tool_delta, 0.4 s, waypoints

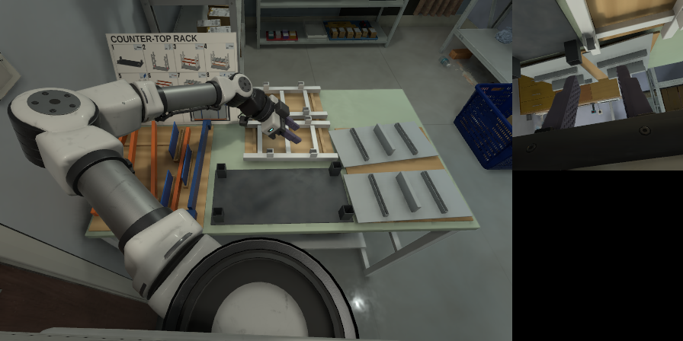R 116 526 489, 74 68 0, 0 0 100, 42. Base. Head 2 56. Camera 1457, 0 83 56, 100 0 0

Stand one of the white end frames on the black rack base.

R511492499500504501500 B500500500
